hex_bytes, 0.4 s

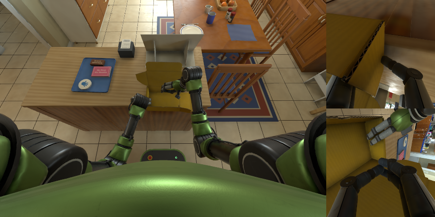R 3 674 427, -80 58 13, -59 -81 2, 0, tips 0 -2 140, 12 4 147, -12 3 147. L -117 791 409, 30 84 45, -95 27 14, 3, tips 0 8 143, 12 -12 146, -12 -13 146. Base. Head 0 66. Camera 1635, 0 91 41, 100 0 0

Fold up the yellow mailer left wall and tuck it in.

800800800800800800FFF8008A77A380076D7B180076D7B1807800806800800800EED8009178868006FA8608006EC86B800800800800800
